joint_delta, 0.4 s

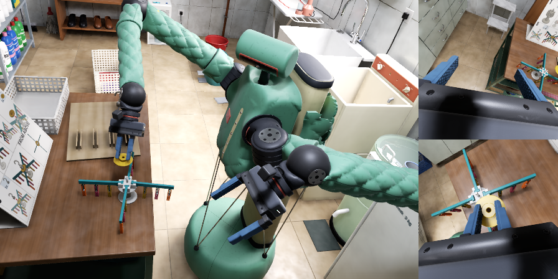R joints 119 21 -106 120 -86 38 29, 587 209 986, 17 60 -78, 96 -28 0, 25. L joints 73 137 -44 132 -67 54 13, 361 644 1192, 78 7 -62, 11 -99 2, 110. Torso joints 487. Base. Camera 559 1081 1770, -23 -75 -62, -97 19 13

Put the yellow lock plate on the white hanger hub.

R497490500497488497514475 L500500500500500500500500 B500500500
